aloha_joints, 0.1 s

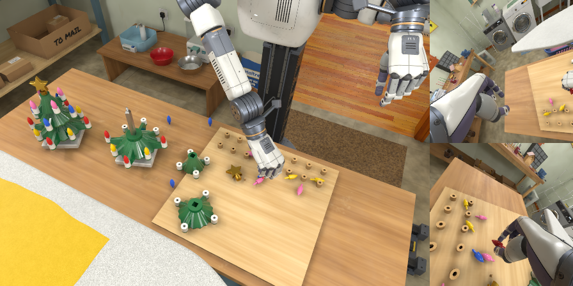R joints 103 -14 -141 70 -45 11 172, 551 183 79, 0 0 -100, 43 90 0, 4, tips 15 33 125, 16 60 125, 6 44 68, -10 40 60, -21 40 54. L joints 91 78 -59 123 73 -100 60, 460 380 383, 0 0 -100, -92 -39 0, 11, tips 15 -29 124, 15 -66 125, 6 -44 74, -10 -40 66, -21 -39 60. Torso joints 720. Base. Camera 1127 301 843, -59 -31 -74, -46 89 0
[1.580, 1.366, -1.028, 2.143, 1.272, -1.752, 1.050, 0.12, 0.015, -0.029, 0.124, 0.015, -0.066, 0.125, 0.006, -0.044, 0.074, -0.010, -0.040, 0.066, -0.021, -0.039, 0.060, 1.793, -0.244, -2.455, 1.223, -0.778, 0.191, 3.006, 0.04, 0.015, 0.033, 0.125, 0.016, 0.060, 0.125, 0.006, 0.044, 0.068, -0.010, 0.040, 0.060, -0.021, 0.040, 0.054, 0.720, 0.000, 0.000, 0.000]

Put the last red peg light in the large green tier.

[1.580, 1.363, -1.029, 2.141, 1.270, -1.754, 1.051, 0.12, 0.015, -0.028, 0.124, 0.014, -0.066, 0.126, 0.006, -0.044, 0.074, -0.010, -0.040, 0.065, -0.021, -0.039, 0.059, 1.864, -0.108, -2.416, 1.370, -0.761, 0.173, 2.979, 0.00, 0.016, 0.035, 0.124, 0.016, 0.056, 0.124, 0.006, 0.043, 0.069, -0.010, 0.041, 0.061, -0.021, 0.040, 0.056, 0.720, 0.000, 0.000, 0.000]
